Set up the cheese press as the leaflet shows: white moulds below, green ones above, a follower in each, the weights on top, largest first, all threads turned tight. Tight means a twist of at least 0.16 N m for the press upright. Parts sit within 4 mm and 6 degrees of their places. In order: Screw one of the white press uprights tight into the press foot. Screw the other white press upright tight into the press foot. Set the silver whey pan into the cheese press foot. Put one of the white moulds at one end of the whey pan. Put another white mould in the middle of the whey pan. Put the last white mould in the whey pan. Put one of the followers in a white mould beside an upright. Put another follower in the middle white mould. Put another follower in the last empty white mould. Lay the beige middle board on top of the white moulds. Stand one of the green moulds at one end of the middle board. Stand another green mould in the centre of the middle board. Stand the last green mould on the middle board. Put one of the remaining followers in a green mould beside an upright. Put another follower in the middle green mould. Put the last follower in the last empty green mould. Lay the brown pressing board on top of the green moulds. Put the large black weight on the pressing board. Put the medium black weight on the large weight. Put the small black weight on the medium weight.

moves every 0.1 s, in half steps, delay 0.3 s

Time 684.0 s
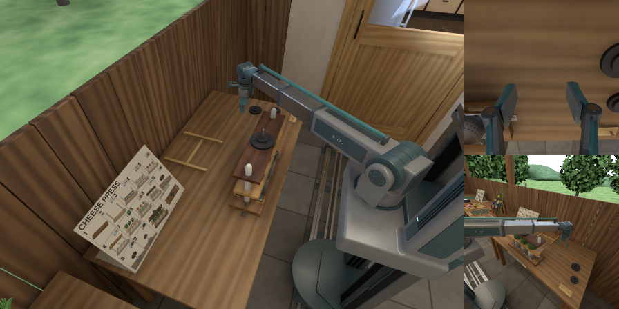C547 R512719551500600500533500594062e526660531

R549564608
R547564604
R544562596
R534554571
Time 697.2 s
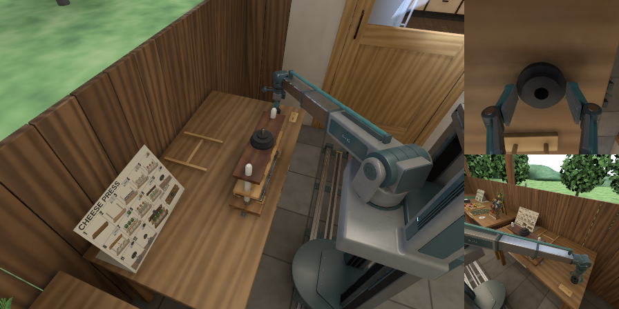C547 R563749589500600500533500594061e570688565

R500500500500500500490
R500500500500500500490
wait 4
R498486496
R495468490
R485442469
R476422445
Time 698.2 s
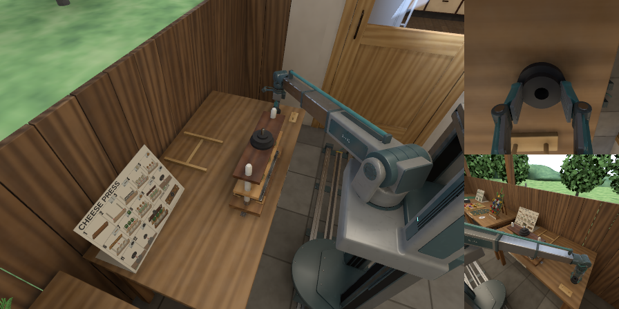C547 R563749589500600500533500594047e570688565

R469410423
R464406413
R461408408
R459408407
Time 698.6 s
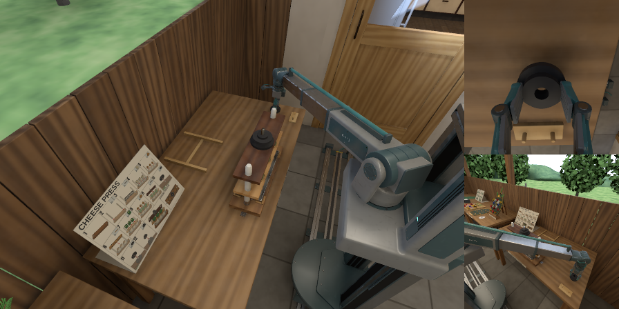C547 R561742584500600500533500594047e568680561

R462410406
R462408406
R463410408
R462410406
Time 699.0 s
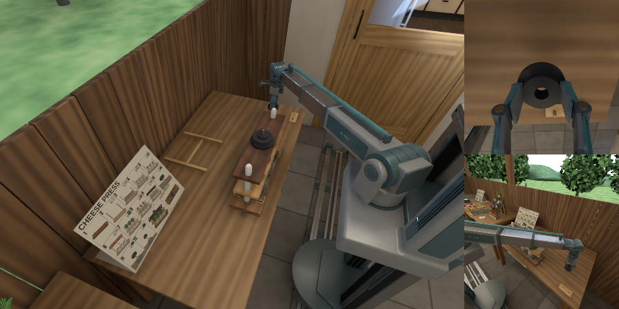C547 R555727570500600500533500594047e563666545

R465410406
R465408406
R465408406
R465408406
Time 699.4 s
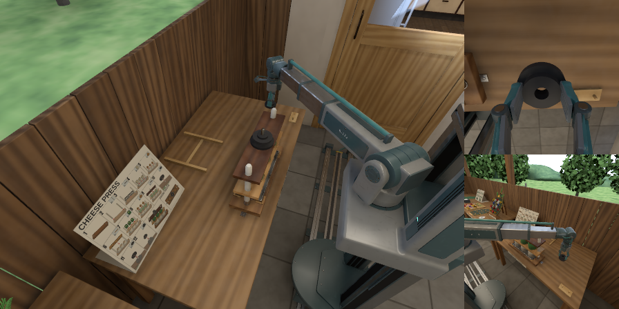C547 R548709552500600500533500594047e558652529

R468410406
R469410404
R469414402
R470418397
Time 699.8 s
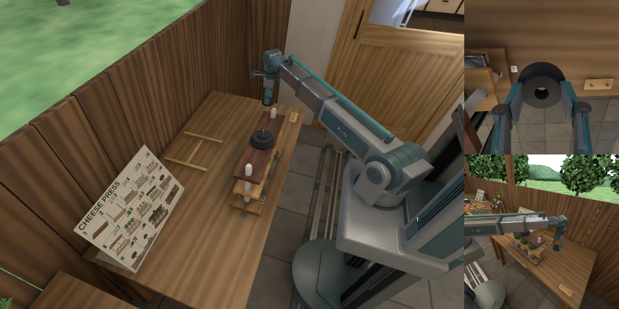C547 R542695537500600500533500594047e553638513

R472424391
R475430388
R477440383
R481450378
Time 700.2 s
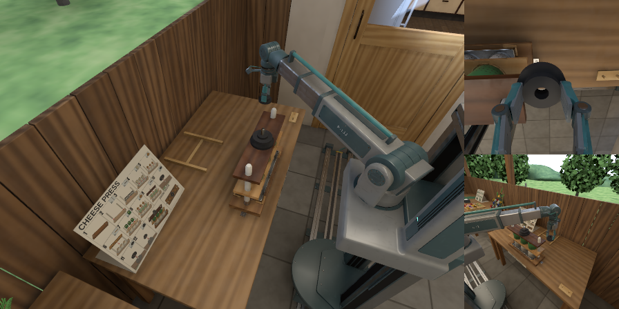C547 R535678517500600500533500594046e549625497

R486464372
R492476369
R493488367
R496496367
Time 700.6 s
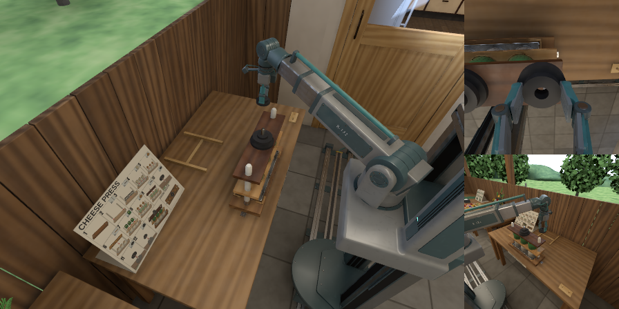C547 R532668499500600500533500594046e546616478

R498502371
R498504380
R499506406
R500508436
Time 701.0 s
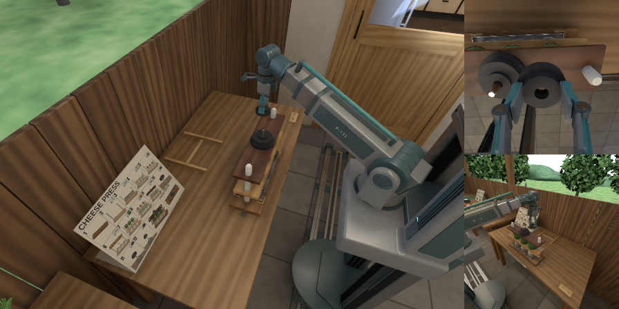C547 R530664473500600501533499594046e547614456

R501506469
hold
hold
hold
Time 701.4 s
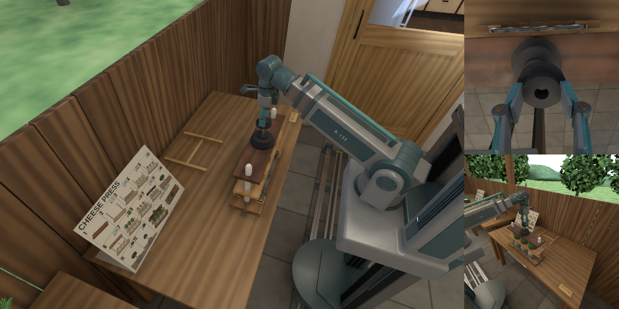C547 R530665456500600501533499594046e548616440

R500506500
R500514500
R500524500
R500528500
R500534500
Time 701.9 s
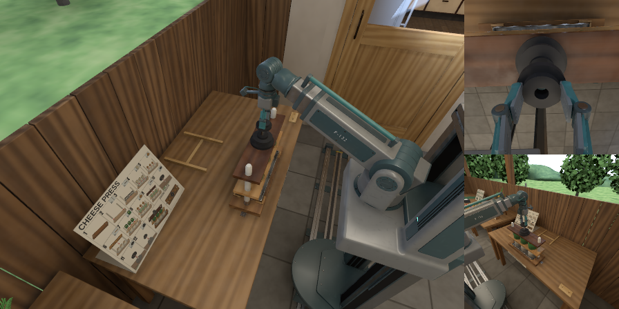C547 R530666454500600500533500594046e548617439

R500536500
R500532500
R500524500500500500516
R501514498
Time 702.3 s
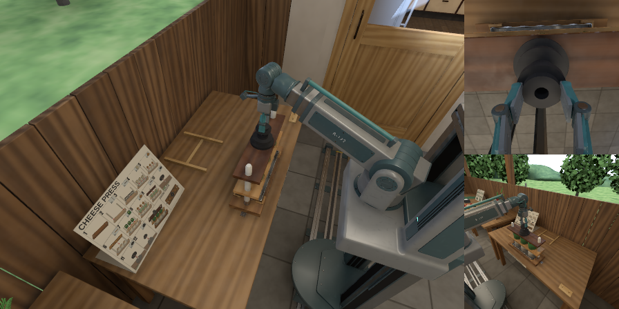C547 R530671454500600500533500594046e549621439

hold
hold
hold
hold
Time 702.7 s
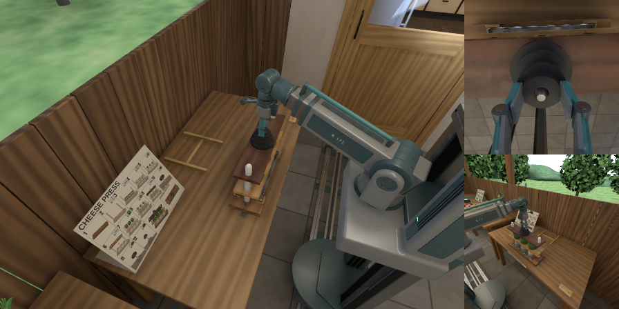C547 R530676454500600500533500594046e549625439

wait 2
R500484500
R500466500
R500436500
R499418502
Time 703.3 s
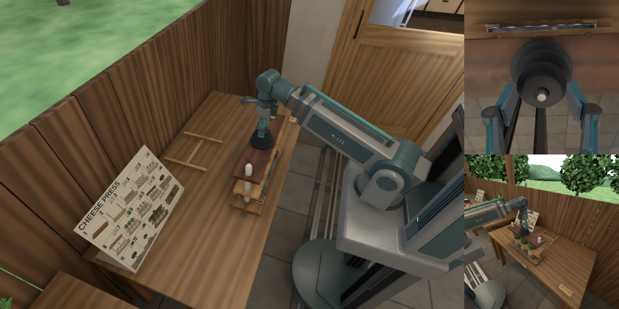C547 R530677453500600500533500594062e549625439

R500420500
R500438500
R500466500
hold
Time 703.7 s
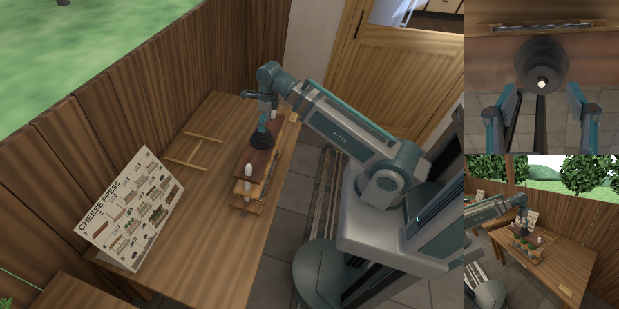C547 R530669453500600500533500594062e549618439

hold
hold
hold
hold
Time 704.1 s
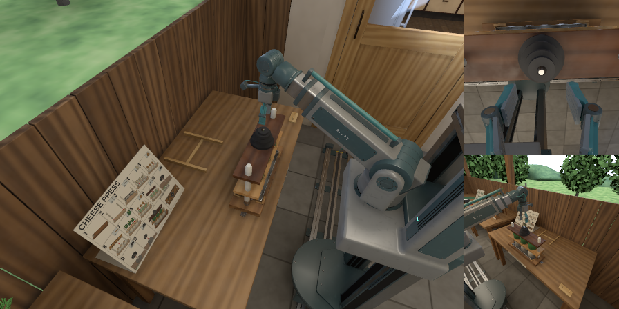C547 R530659454500600500533500594062e548611439

hold
hold
hold
hold
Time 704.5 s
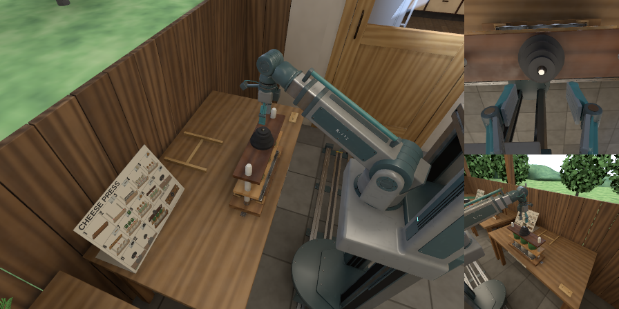C547 R530659454500600500533500594062e548611440

hold
hold
hold
hold
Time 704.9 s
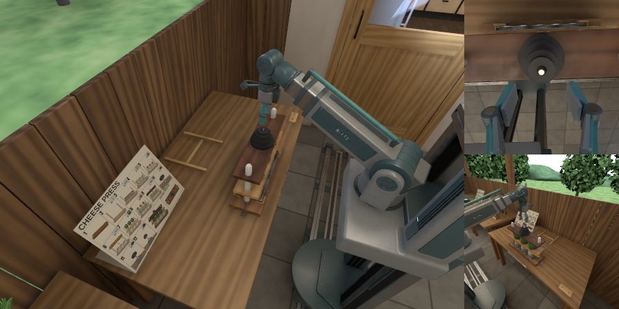C547 R530659454500600500533500594062e548611440

done
